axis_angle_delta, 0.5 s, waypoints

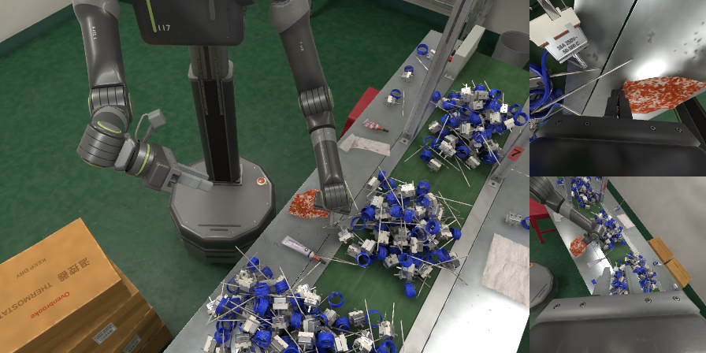R 627 88 477, -6 79 -60, 83 38 41, 25. L 397 426 19, -38 10 -92, -21 -98 -2, 2. Camera 1117 220 1158, -60 -1 -80, -2 100 0

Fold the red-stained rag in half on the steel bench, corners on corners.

right position: 0.0 0.0 0.0
left position: 0.0 -0.1 1.0; rotation: 0.96 -0.23 0.15 7.0; gripper: 0.0
